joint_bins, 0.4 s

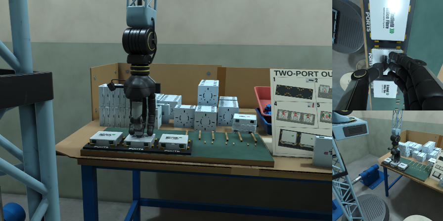R joints -10 71 1 117 6 -7 -17, 519 88 74, -1 0 -100, 93 36 -1, 0, tips 0 -11 176, 30 11 179, 0 12 179, -30 11 179. Torso joints 799. Base. Camera -257 -421 339, 86 46 -21, 47 -88 1

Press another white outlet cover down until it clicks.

128 120 128 134 128 130 128 5 128 127 125 128 127 128 128 127 128 128 127 128 129 128 128 128
